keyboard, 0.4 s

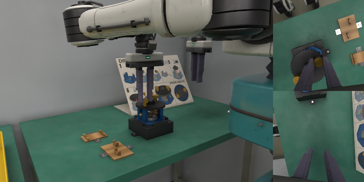R 266 169 947, 0 100 0, -29 0 96, 32. L 30 207 770, 1 100 0, -92 1 -40, 25. Base. Camera 351, 0 23 97, 100 1 0

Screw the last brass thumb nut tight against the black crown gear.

L> e36 z7
